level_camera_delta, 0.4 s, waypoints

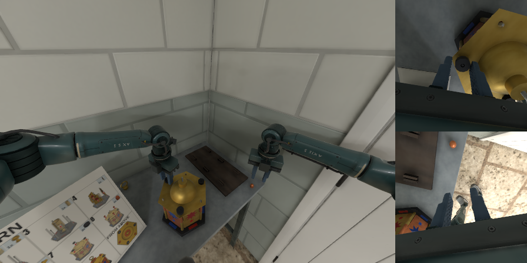R 251 456 378, 0 100 0, 91 0 -42, 31. L -126 460 373, 1 100 0, 84 -1 -54, 31. Base. Camera 618, 0 53 85, 100 0 0

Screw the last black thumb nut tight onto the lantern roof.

R500500500 L500500500499394500499 B500500500
